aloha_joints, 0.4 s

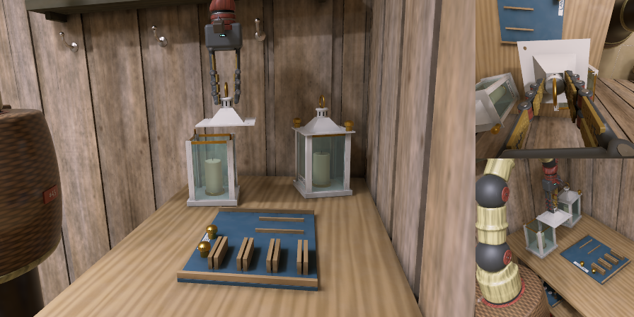R joints -19 20 24 87 -1 48 -67, 603 194 309, 0 -1 -100, -100 7 0, 36. Torso joints 412. Base. Camera 636 -793 365, -1 97 -22, 100 0 -4
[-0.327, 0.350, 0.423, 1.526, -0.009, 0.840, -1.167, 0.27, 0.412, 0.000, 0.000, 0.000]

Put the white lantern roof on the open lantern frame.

[-0.347, 0.360, 0.431, 1.525, 0.000, 0.827, -1.161, 0.20, 0.412, 0.000, 0.000, 0.000]
